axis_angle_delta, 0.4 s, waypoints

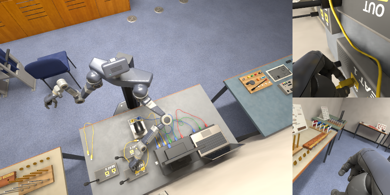R 411 -472 314, 47 -2 -88, 61 -72 34, 18, tips 15 24 124, 15 70 126, 6 44 74, -10 40 66, -21 39 59. L 650 355 65, 62 53 -58, -58 81 11, 2, tips 16 -35 124, 16 -60 125, 7 -45 63, -10 -43 56, -22 -42 51. Base. Camera 594 429 1477, -40 -14 -90, -32 95 0

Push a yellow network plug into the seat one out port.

right position: 0.0 0.0 0.0; gripper: 1.8; thumb: 0.0 0.0 0.0; index: 0.0 0.0 0.0; middle: 0.0 0.0 0.0; ring: 0.0 0.0 0.0; little: 0.0 0.0 0.0
left position: -0.3 0.6 -1.5; rotation: 0.21 0.90 0.39 0.7; gripper: 0.0; thumb: 0.2 -3.0 -1.4; index: 0.7 3.3 -1.8; middle: 0.0 0.0 0.0; ring: 0.0 0.1 0.0; little: 0.0 0.0 0.0
base: 0.0 0.0 0.0
